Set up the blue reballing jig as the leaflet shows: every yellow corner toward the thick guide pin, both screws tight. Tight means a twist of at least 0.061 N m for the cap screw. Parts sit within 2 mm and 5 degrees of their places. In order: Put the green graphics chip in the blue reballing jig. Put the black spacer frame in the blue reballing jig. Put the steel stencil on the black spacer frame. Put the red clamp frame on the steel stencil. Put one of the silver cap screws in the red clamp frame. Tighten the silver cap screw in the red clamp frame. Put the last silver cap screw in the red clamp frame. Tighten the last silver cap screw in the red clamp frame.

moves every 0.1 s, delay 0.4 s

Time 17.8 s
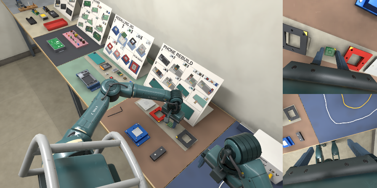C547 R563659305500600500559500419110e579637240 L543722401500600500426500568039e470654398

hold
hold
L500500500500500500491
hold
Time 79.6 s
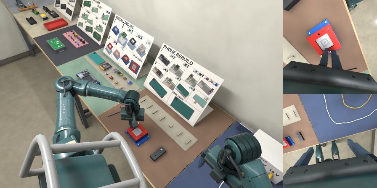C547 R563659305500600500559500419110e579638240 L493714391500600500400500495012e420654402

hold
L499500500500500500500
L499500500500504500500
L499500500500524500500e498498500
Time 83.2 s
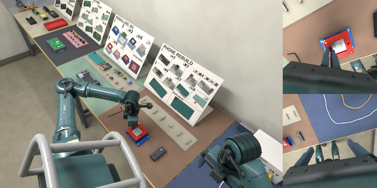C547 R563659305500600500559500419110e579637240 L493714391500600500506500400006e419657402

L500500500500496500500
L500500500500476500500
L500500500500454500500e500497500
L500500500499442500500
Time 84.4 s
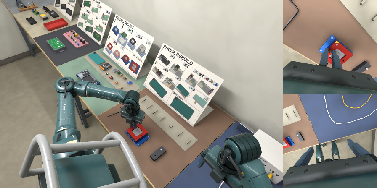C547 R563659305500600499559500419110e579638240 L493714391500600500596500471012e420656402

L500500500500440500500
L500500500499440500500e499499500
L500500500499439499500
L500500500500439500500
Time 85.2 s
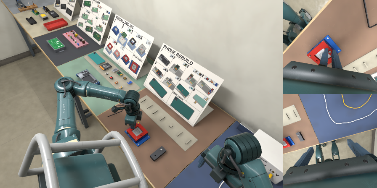C547 R563659305500600500559500419110e579637240 L493714391500600500512500599012e419655402

L500500500500439500500
L500500500500439500500e500497500
L500500500499440500500
L500500500499440500500
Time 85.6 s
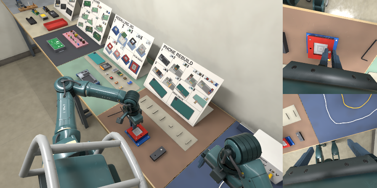C547 R563659305500600500559500419110e579638240 L493714391500600500432500574012e419655402

L500501500500443500500
L500500500500463500500
L500500500500486500488
hold
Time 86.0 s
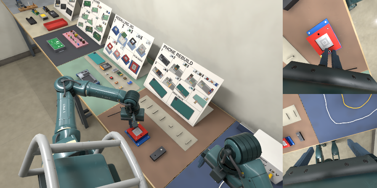C547 R563659305500600500559500419110e579637240 L493714391500600500400500496012e420654402

L500500500500500500500
hold
L499500499500504500500
L499500499500525500500e499496499
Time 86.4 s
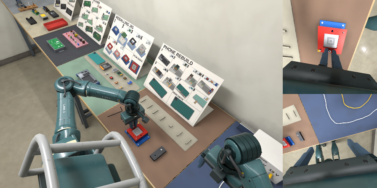C547 R563659305500600500559500419110e579637240 L493714391500600500417500444010e420655402

L499500499500547500500
L499500499500558501500
L499500499500561501500
L499501499501561501500
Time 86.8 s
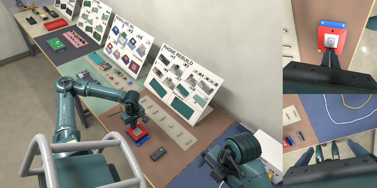C547 R563659305500600500559500419110e579637240 L493714391500600500416500446006e420655402

L499501500501561500500e498501500
L499500500500561500500
L499500500500561501500
L499500500501561501500e501499500
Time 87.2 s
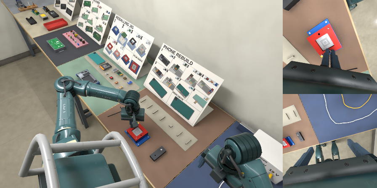C547 R563659305500600500559500419110e579637240 L494714391500600500401500517006e420655402

L499500500501562500500
L499500500500562500500
L499500500500561500500
L499500500501560501500e500499500
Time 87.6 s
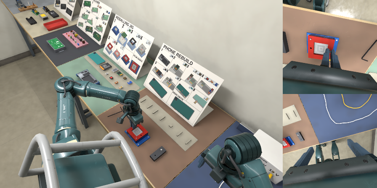C547 R563659305500600500559500419110e579637240 L493714391500600500449500586006e420655402

L499500500501561500500
L499500500501561501500
L499500500500561501500
L499500499500561501500e501498500
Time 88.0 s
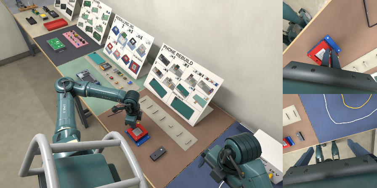C547 R563659305500600500559500419110e579637240 L493714391500600500524500597006e419656402

L499500499500561500500
L499500499501561500500
L499500500501561501500
L499501500501561501500
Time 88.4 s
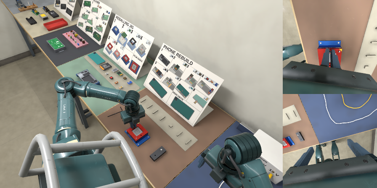C547 R563659305500600500559500419110e579637240 L493714391500600500594500534006e420656402

L499501501501561501500e500499500
L499500501501561500500
L500500500501556500500
L500500500500536500500
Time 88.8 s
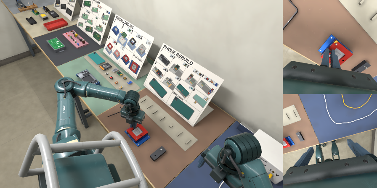C547 R563659305500600500559500419110e579637240 L493714391500600500587500450006e419656402

hold
hold
hold
L500500500500500500514
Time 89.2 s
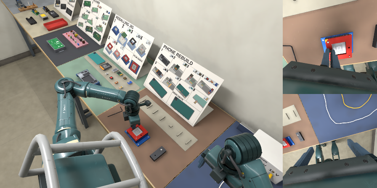C547 R563659305500600500559500419110e579637240 L493714391500600500519500402006e419657402

L500500500500500500506
hold
hold
L500500500500487500500
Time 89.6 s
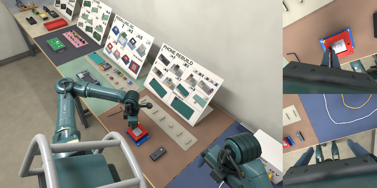C547 R563659305500600500559500419110e579637240 L493714391500600500507500400006e419657402

L500500500500464500500e499498500
L500500500500447500500
L500500500499441500500
L500500500499440500500e499498500
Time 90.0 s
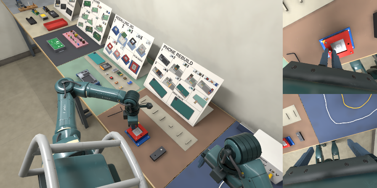C547 R563659305500600500559500419110e579637240 L493714391500600500507500400012e419657402

L500500500499439500500
L500500500500439500500
L500500500499439500500e499499500
L500500500499440500500
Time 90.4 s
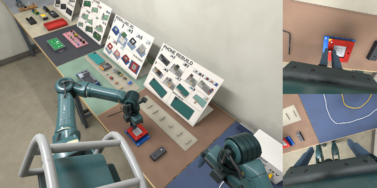C547 R563659305500600500559500419110e579637240 L493714391500600500566500425012e419657402

L500500500500440500500
L500500500500440500500e501497499
L500500500500439499500
L500500500500439499500
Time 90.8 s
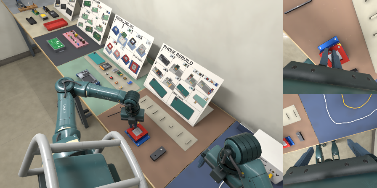C547 R563659305500600500559500419110e579637240 L493714391500600500600500492012e420656402

L500500500499439500500
L500500500499440500500e501497500
L500500500499440500500
L500500500500440500500
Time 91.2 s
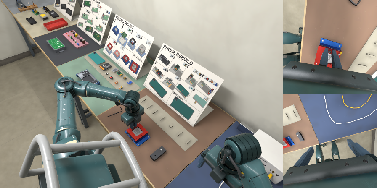C547 R563659305500600499559500419110e579638240 L493714391500600500562500578012e419655402

L500500500500439500500
L500500500500439500500e500498500
L500500500499440499500
L500500500499440499500
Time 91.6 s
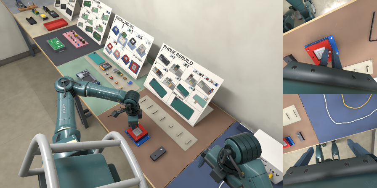C547 R563659305500600500559500419110e579637240 L493714391500600500480500598012e420655402

L500500500499439500500e499499500
L500500500499439500500
L500500500500440500500
L500500500500453500500e500498500
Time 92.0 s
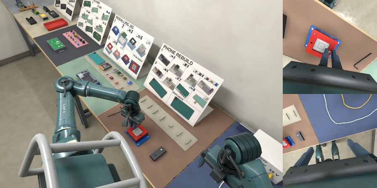C547 R563659305500600500559500419110e579637240 L493714391500600500412500548012e419655402

L500500500500476500500
L500500500500493500488
hold
hold
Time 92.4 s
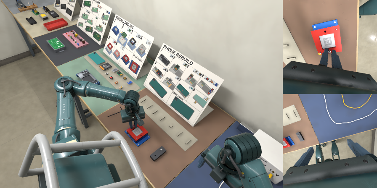C547 R563659305500600500559500419110e579637240 L493714391500600500407500463012e419655402

hold
L499500499500513501500
L499500499500536501500
L499500499500553501500
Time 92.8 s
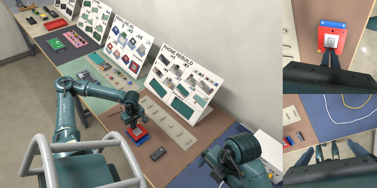C547 R563659305500600500559500419110e579637240 L493714391500600501417501444007e419654402

L499500499500559500500e499498499
L499500499500560500500
L499500499500560501500
L499500499501561501500
